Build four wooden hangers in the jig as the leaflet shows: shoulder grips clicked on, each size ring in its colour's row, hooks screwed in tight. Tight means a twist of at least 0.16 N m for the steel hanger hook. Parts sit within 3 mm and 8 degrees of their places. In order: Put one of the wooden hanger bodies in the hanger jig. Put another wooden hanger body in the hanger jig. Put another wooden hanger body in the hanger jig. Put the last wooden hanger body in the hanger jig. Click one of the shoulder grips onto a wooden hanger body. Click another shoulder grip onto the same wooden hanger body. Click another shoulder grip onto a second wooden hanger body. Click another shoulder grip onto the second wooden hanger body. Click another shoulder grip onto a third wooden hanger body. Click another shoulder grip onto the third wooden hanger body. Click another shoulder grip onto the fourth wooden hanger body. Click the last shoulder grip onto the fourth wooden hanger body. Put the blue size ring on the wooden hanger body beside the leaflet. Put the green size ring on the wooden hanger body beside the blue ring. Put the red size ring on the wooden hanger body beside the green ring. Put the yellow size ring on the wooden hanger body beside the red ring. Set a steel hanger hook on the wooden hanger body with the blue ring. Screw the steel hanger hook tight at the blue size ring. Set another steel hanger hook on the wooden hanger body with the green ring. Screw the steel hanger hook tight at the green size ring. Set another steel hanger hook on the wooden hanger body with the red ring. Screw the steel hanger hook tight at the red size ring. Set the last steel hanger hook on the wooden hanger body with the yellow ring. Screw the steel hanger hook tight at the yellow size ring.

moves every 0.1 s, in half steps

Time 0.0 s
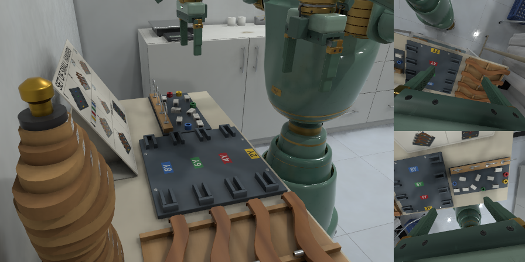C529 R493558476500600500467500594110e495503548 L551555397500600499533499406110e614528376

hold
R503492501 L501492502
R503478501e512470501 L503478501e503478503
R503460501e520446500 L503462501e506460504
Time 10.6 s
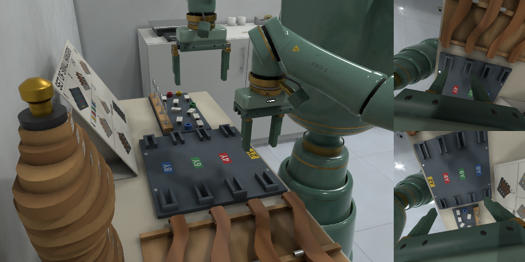C529 R500568435500600500404500474110e483514505 L530589389500600500404500473052e583548342

R500500500500500500460 L518512492
R502500499500500500460 L538526478
R503498501500500500460 L561540465
R503498501500500500470 L574550459
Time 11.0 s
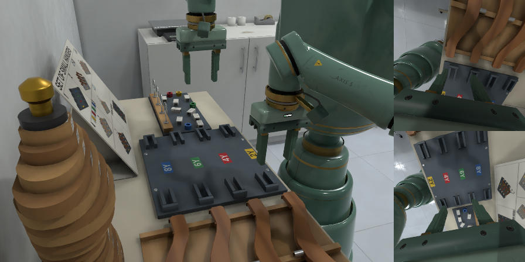C529 R500568435500600500404500474044e483514505 L540596383500600500404500473052e593550339

L568556462
L554554469
L532542483500500500500
L513530494e526516508
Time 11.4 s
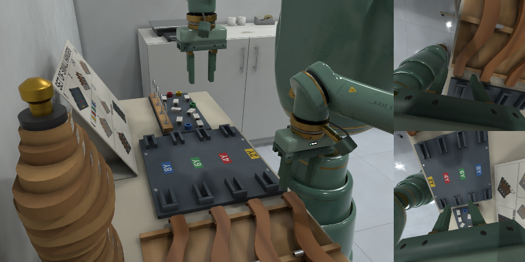C529 R500568435500600500403500474039e483514505 L550607378500600500404500473052e610554338

L502516499
hold
hold
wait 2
L500506500
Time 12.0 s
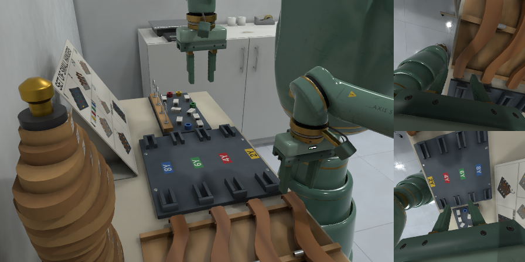C529 R500568435500600500403500474039e483514505 L550608377500600499404500473052e611555339

L500514500
L501524502
L501530502
L503530501501500502500
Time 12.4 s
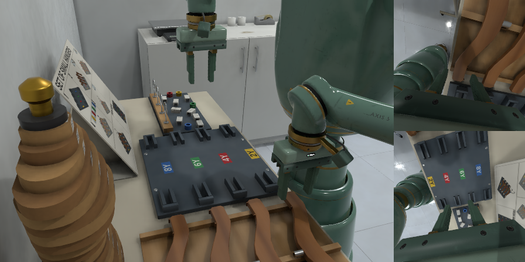C529 R500568435500600500403500474039e483513505 L550612378500600499404500473052e612558340

L500524500
L500516500
L500510500
hold
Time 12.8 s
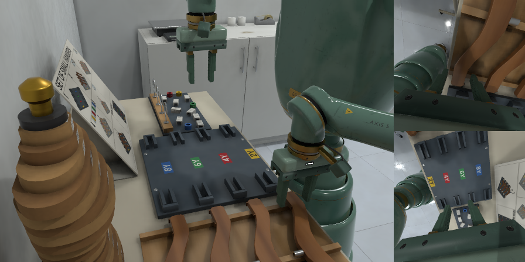C529 R500568435500600500403500474039e483513505 L550617377500600500404500473052e613559342

hold
L501500502500500500468
hold
hold
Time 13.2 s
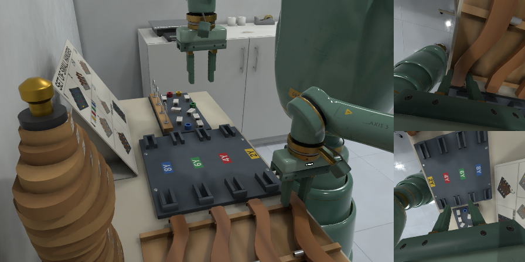C529 R500568435500600500403500474039e483513505 L550618378500600500404500473029e613559342

hold
hold
hold
R498498490 L500486500
R495498480 L500470500498502501500
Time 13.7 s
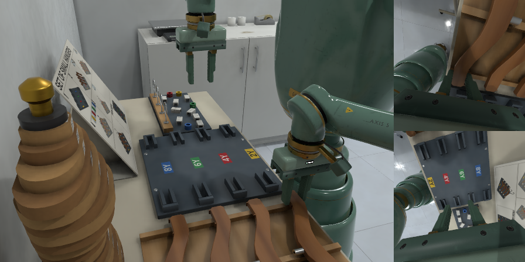C529 R499568433501600500403500474039e483513505 L550616378499600500404499473029e613559341

R494500468 L493460499497502508500
R491500460 L479456497494500516500
R491498456 L456464496490500531500
R491498456 L434476495487500548500
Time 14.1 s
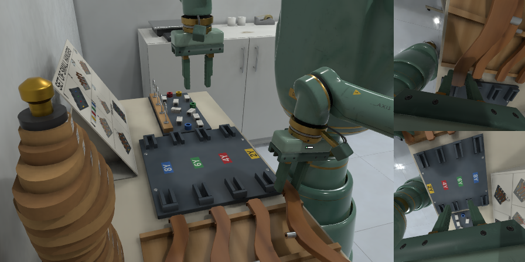C529 R497568424501600500404501474039e485514497 L542608377481598494405480474029e613557340

R491500456 L425480495485500558500
R491500456 L424478493483498559500
R490498454 L422476494484498560500
R490498454 L425474495484500560500
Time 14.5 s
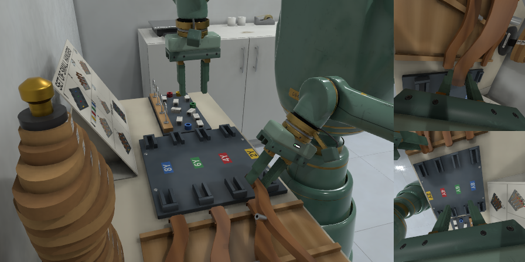C529 R494568414501600500404501474039e487514487 L525603375442580483423439479029e617562344

R491498456 L425474495484500560500
R491500456 L427474494484500560500
R490500454 L428472496482500561500
R490498454 L430470497482498561500
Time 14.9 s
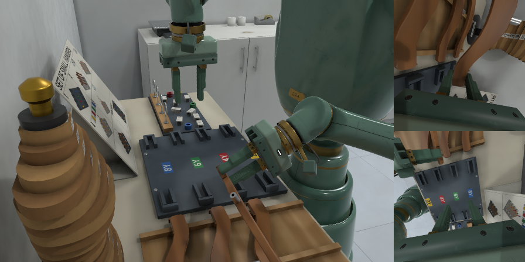C529 R492568404501600500404501474039e491515477 L509597374413544475458410489029e619568350

R489498457499500503500 L432468496484498560500
R489498457 L436470501485500558500e482542548
R492498464 L444478521487502548500e471540551
R495498474 L455484545489502534500e462538557
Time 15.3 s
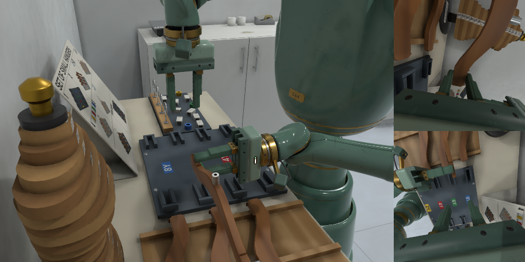C529 R490568396501600500403501474039e497515468 L497592375404508473492400498029e614578360

R497498488 L464492574493500519500e460536560
L470498593
L474498600
L474500600
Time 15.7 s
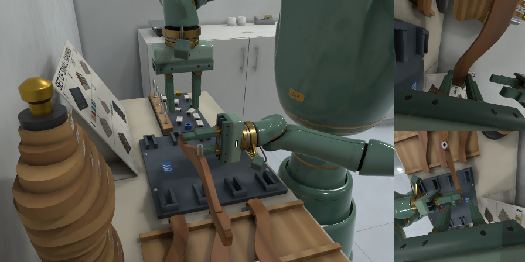C529 R490568395500600500403500474039e499515466 L489591397404500473500400500029e606585374

L473500598
L474500600e455512569
L474500600
L474500596
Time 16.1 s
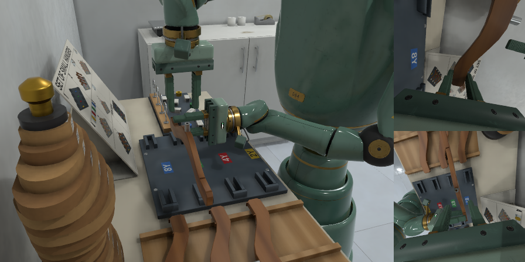C529 R490568394500600500403500474039e498515466 L483591416404500473500400500029e596588391

L478500585
L483498567
L489500547
L495500527
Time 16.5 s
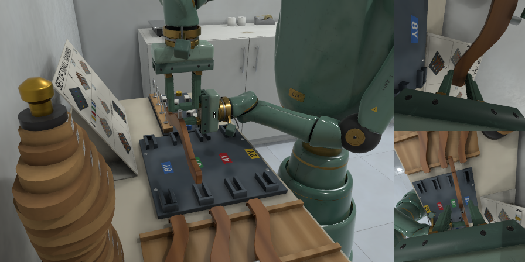C529 R490568395500600500403500474039e498515466 L479591432404500473500400500029e590588403

L497500512
hold
hold
L502498499
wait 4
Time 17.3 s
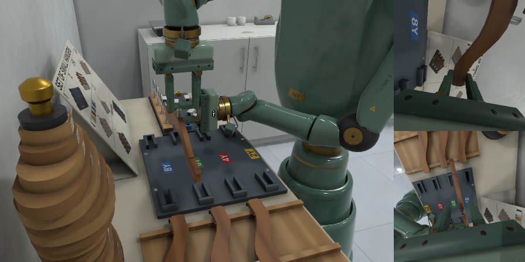C529 R490568395500600500403500474039e498515466 L479591433404500473500400500029e590588404

R498510510
R494522520500498500500
R490534531
R490544535
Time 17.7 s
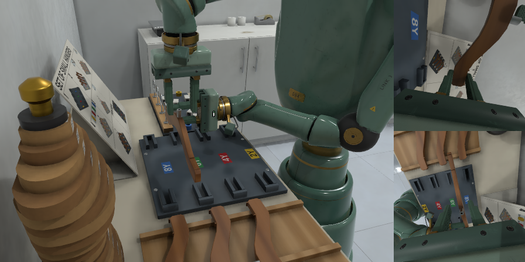C529 R488573398500600500404500473039e496518471 L479591433404500473500400500029e590588404

R492544530
R494540520
R498530510
R501518502
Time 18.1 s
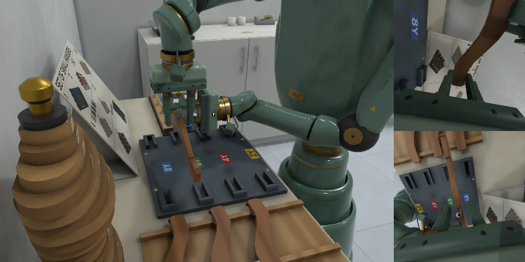C529 R487581403500600500404500473039e493523475 L479591433404500473500400500029e590588404

R502508499
hold
hold
R501498502500500500460
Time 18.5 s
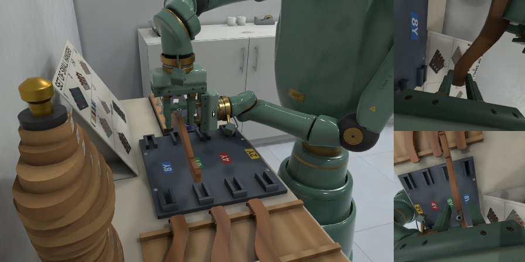C529 R487583403500600500404500473039e494524475 L479591433404500473500400500029e590588404

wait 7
R502498499
hold
hold
L501500502500500500523
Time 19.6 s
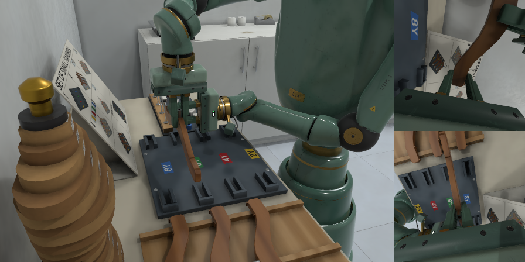C529 R487583403500600500404500473011e494524475 L479591433404500473500400500029e590588404

hold
hold
hold
L503498501
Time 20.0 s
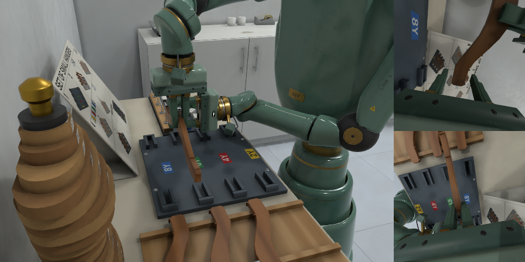C529 R487583403500600500404500473011e494524475 L479591433404500473500400500052e590588404

L514498502
L528500503
R499500503 L542500485
R494504505 L550498461
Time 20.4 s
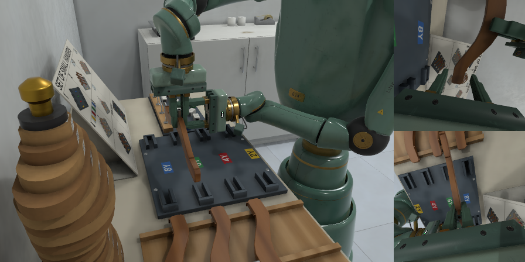C529 R487583403500600500404500473011e494524475 L486591431404500473500400500052e595589403

R476514515 L551498428e551506430
R457524526 L549498405e552498412
R443532533 L545498393
R443534535 L547498392
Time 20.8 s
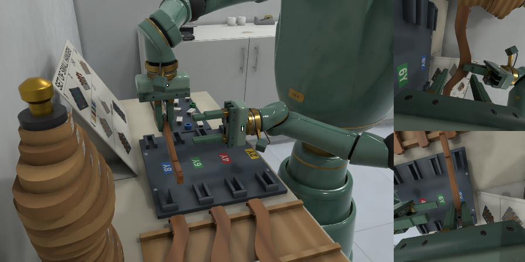C529 R477589409500600500404500473011e492528479 L497591410404500473500400500052e607589385

R461534525 L547498392
R480536514 L548498394
R490536507 L547498392e557458419
R496536502 L547498392e554450422
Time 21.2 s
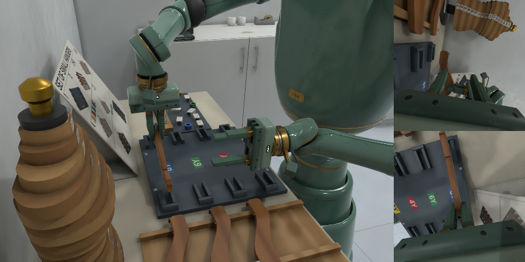C529 R472597412500600500404500473011e492532481 L507591386404500473500400500052e621582367

R500528500 L546498395e554446431
R503518501 L546498399499498498500e551444439
R503508501 L540502420503498488500
L530508446508500474500
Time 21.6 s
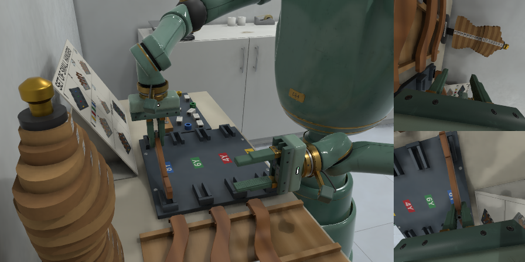C529 R472601412500600500404500473011e493535481 L516592366404507473493400498052e632569353

L520512476510500460500
R500498500 L511514499513498448500
L512516512515500442500
L516518515516500440500
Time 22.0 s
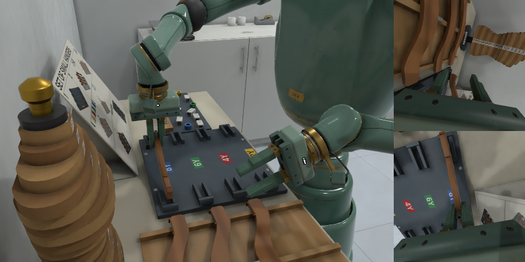C529 R472601412500600500404500473011e493535480 L519595365415546475456411488052e630560344

L517518514516500440500e447474471
L518516516518500439500
L518514516518500439500
L520514515518500439500
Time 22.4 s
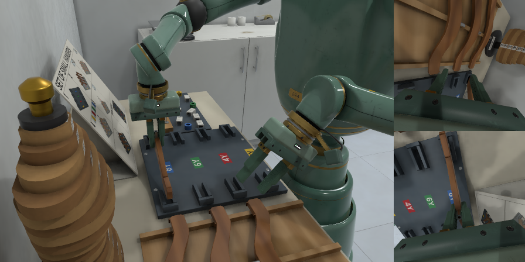C529 R472601412500600500404500473011e493535480 L523598368444581484422442478052e618556339

L520510515516500440500
L520508515516500440500
L519506513516500440500
L519508513514500445500
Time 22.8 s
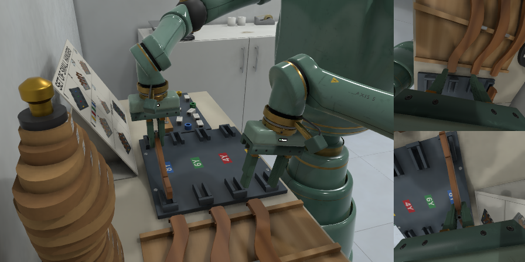C529 R472601412500600500404500473011e493535480 L528600371485599495405484474052e601553339

L513520509511500462500
L507532506507498477500
L503530503
L503524501
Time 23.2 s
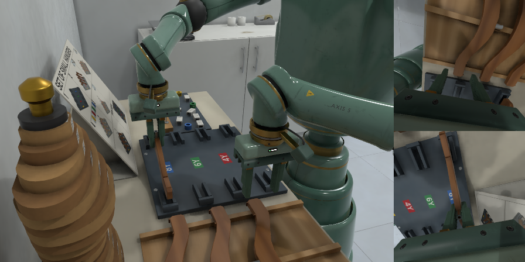C529 R472601412500600500404500473011e493535480 L530607372500600499404500473052e595553341

L501514502500500500500
L500504500
hold
hold
hold
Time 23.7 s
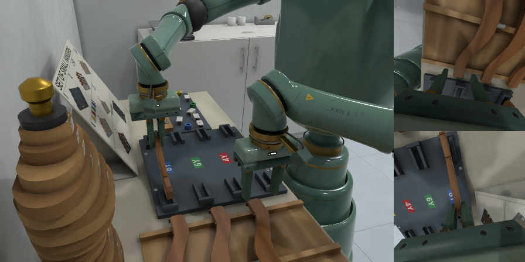C529 R472601412500600500404500473011e493535480 L530608372500600499404500473052e595554341

R500500500 L501506502
R500502500 L501516502
R500504500 L500526500
R499506498498500501500 L500532500
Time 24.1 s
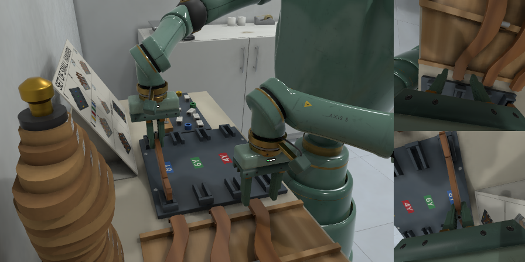C529 R472602412500600500404500473011e493535480 L529612372500600500404500473052e595556342

R499510498 L501532502
R500512500 L501526502
R501514502 L500518500
R501516502 L500512500
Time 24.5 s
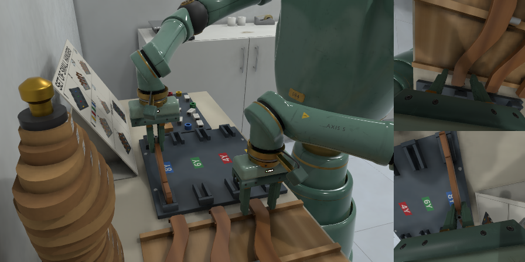C529 R472605412500600499404500473011e494537480 L530618372500600499404500473052e596559344

R500514500
R500510500
R501506502
hold
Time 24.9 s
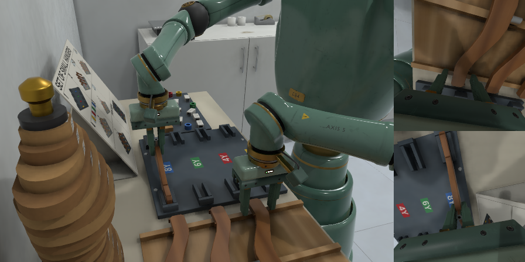C529 R472607412500600498404499473011e495538480 L530618372500600499404500473052e596559344

hold
L500500500498500501468
hold
hold
hold
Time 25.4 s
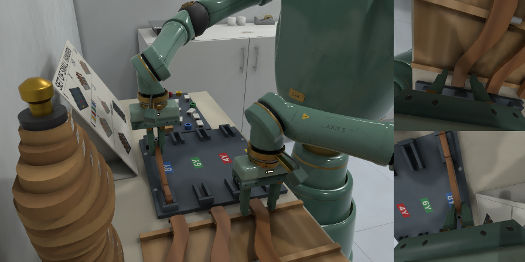C529 R472607412500600498404499473011e495538480 L530618372500600499404499473050e596559344

hold
hold
hold
hold
R501502502502500499529 L500486500
